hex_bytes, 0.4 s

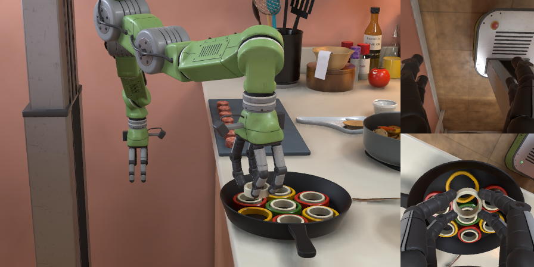R 107 468 1123, 0 100 1, -46 -1 89, 30, tips 18 -23 146, 18 23 146, -18 24 146, -18 -24 146. L -201 776 1986, 0 100 0, 4 0 -100, 126, tips 18 74 147, 18 -74 147, -18 -74 147, -18 74 147. Base. Camera 1455, 0 31 95, 100 0 0

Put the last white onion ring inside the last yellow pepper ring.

8727AB8638198087EBE12800800800800800800800800800800800800800800800800800800000800800800800800800800800800800800800800800800
